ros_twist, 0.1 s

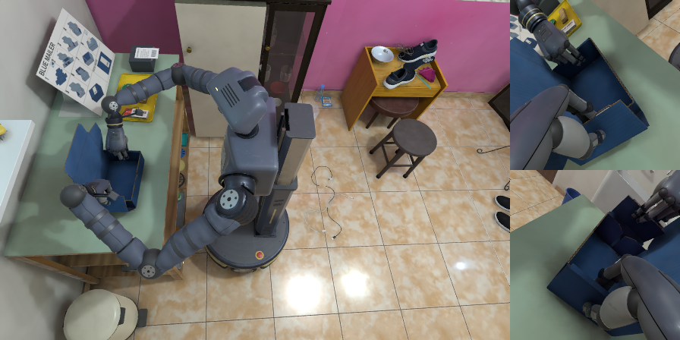R 544 -96 48, 0 10 -100, -11 99 10, 4, tips 16 35 124, 22 54 124, 6 53 123, -10 43 56, -22 41 50. L 540 141 123, 0 16 -99, -2 99 16, 0, tips 15 -39 123, 24 -50 125, 6 -51 125, -10 -43 56, -22 -42 51. Base. Camera 88 562 1184, -8 -47 -88, -100 1 8

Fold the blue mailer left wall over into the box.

right_twist: {linear: {x: 0.000, y: 0.000, z: 0.000}, angular: {x: 0.00, y: 0.00, z: 0.00}}
right_gripper: {position: 0.000}
right_thumb: {thumb_x: 0.000, thumb_y: 0.000, thumb_z: 0.000}
right_index: {index_x: 0.000, index_y: 0.000, index_z: 0.000}
right_middle: {middle_x: 0.000, middle_y: 0.000, middle_z: 0.000}
right_ring: {ring_x: 0.000, ring_y: 0.000, ring_z: 0.000}
right_little: {little_x: 0.000, little_y: 0.000, little_z: 0.000}
left_twist: {linear: {x: -0.007, y: -0.105, z: 0.010}, angular: {x: 0.38, y: -0.01, z: 0.00}}
left_gripper: {position: 0.000}
left_thumb: {thumb_x: 0.000, thumb_y: 0.000, thumb_z: 0.000}
left_index: {index_x: 0.000, index_y: 0.000, index_z: 0.000}
left_middle: {middle_x: 0.000, middle_y: 0.000, middle_z: 0.000}
left_ring: {ring_x: 0.000, ring_y: 0.000, ring_z: 0.000}
left_little: {little_x: 0.000, little_y: 0.000, little_z: 0.000}
cmd_vel: {linear: {x: 0.000, y: 0.000}, angular: {z: 0.00}}
